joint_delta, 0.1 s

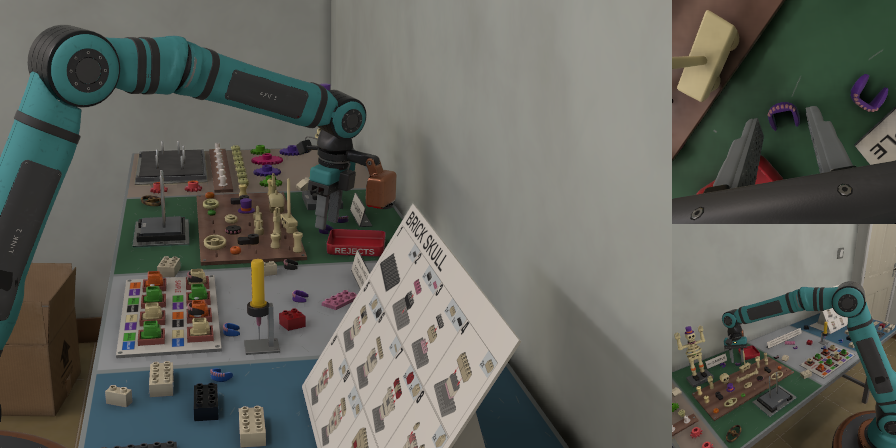R joints -32 21 89 7 73 63, 710 434 28, -10 6 -99, 55 84 0, 40. Base. Camera 591 -1406 641, 7 94 -32, 100 -7 0

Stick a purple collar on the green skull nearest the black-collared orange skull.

R499502511502487497500 B500500500
